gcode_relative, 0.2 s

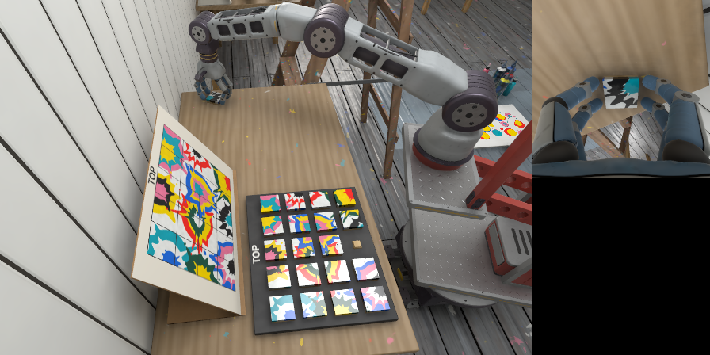R 1082 -101 19, 1 0 -100, 99 -16 1, 60, tips 19 -38 146, 18 38 147, -18 38 146, -18 -38 146. Camera 684 802 746, 14 -61 -78, -98 -22 -1

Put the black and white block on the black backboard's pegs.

G91 G1 X0.1 Y0.0 Z-1.2 A0.0 B0.0 C0.0 S48.9
M100 (thumb) 0.0 6.4 0.0
M100 (index) 0.0 -6.1 -0.1
M100 (middle) 0.0 -5.6 0.0
M100 (ring) 0.0 6.5 0.0
